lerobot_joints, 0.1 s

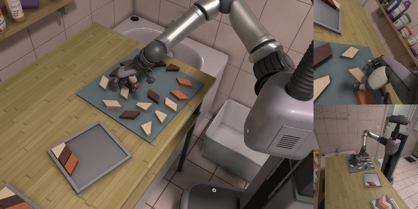R joints 125 49 37 109 -114 -38 67, 540 -174 843, 0 0 -100, 100 9 0, 30, tips 12 10 105, 12 69 106, 5 37 62, -9 34 55. Torso joints 687. Base. Camera 350 564 1618, 6 -66 -75, -98 -18 8
{"j1.pos": 125.4, "j2.pos": 49.3, "j3.pos": 37.4, "j4.pos": 109.2, "j5.pos": -113.9, "j6.pos": -37.9, "j7.pos": 66.8, "grip.pos": 37, "thumb_x.pos": 12.4, "thumb_y.pos": 9.9, "thumb_z.pos": 104.7, "index_x.pos": 12.3, "index_y.pos": 68.7, "index_z.pos": 105.7, "middle_x.pos": 5.5, "middle_y.pos": 36.6, "middle_z.pos": 62.3, "ring_x.pos": -8.7, "ring_y.pos": 34.0, "ring_z.pos": 55.3, "t1.pos": 686.8, "forward.pos": 0.0, "left.pos": 0.0, "turn_left.pos": 0.0}

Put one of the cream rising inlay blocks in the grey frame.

{"j1.pos": 123.6, "j2.pos": 48.7, "j3.pos": 37.4, "j4.pos": 108.3, "j5.pos": -115.6, "j6.pos": -37.0, "j7.pos": 68.1, "grip.pos": 28, "thumb_x.pos": 12.4, "thumb_y.pos": 14.9, "thumb_z.pos": 104.7, "index_x.pos": 12.3, "index_y.pos": 63.7, "index_z.pos": 105.7, "middle_x.pos": 5.5, "middle_y.pos": 36.6, "middle_z.pos": 62.4, "ring_x.pos": -8.7, "ring_y.pos": 34.0, "ring_z.pos": 55.4, "t1.pos": 686.7, "forward.pos": 0.0, "left.pos": 0.0, "turn_left.pos": 0.0}
